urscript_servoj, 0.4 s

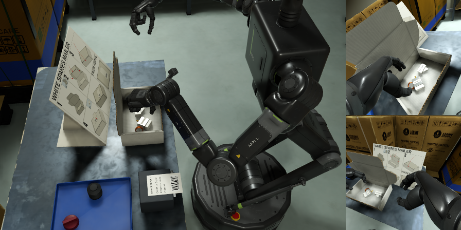R joints 32 69 -11 113 87 -66 41, 460 -290 1023, 0 58 -82, 100 0 0, 29, tips 15 25 124, 24 69 125, 6 69 125, -10 40 66, -21 39 60. L joints 45 20 -41 108 38 -80 26, 487 8 893, -1 -19 -98, -86 50 -9, 60, tips 15 -9 124, 24 -84 126, 7 -84 125, -10 -40 66, -22 -39 60. Torso joints 271. Base. Camera 467 879 1852, -7 -65 -76, -99 10 0
servoj([0.5658, 1.1996, -0.1952, 1.9808, 1.5119, -1.1511, 0.7150]) # right
rq_move(177) # right
set_thumb([0.015, 0.025, 0.124]) # right
set_index([0.024, 0.069, 0.125]) # right
set_middle([0.006, 0.069, 0.125]) # right
set_ring([-0.010, 0.040, 0.066]) # right
set_little([-0.021, 0.039, 0.060]) # right
servoj([0.7782, 0.3406, -0.7215, 1.8867, 0.6644, -1.3973, 0.4603]) # left
rq_move(95) # left
set_thumb([0.015, -0.009, 0.124]) # left
set_index([0.024, -0.084, 0.126]) # left
set_middle([0.007, -0.084, 0.125]) # left
set_ring([-0.010, -0.040, 0.066]) # left
set_little([-0.022, -0.039, 0.060]) # left
set_torso([0.271])
set_base([0.000, 0.000, 0.0000])

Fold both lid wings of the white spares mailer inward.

servoj([0.8193, 0.9671, -0.3958, 1.8184, 1.3405, -1.2359, 0.7214]) # right
rq_move(176) # right
servoj([0.8378, 0.4764, -0.5805, 1.9897, 0.8598, -1.5165, 0.4294]) # left
rq_move(152) # left
set_thumb([0.015, -0.021, 0.124]) # left
set_index([0.024, -0.073, 0.126]) # left
set_middle([0.007, -0.073, 0.125]) # left
set_ring([-0.010, -0.040, 0.065]) # left
set_little([-0.021, -0.039, 0.059]) # left
set_base([0.000, 0.000, -0.0001])
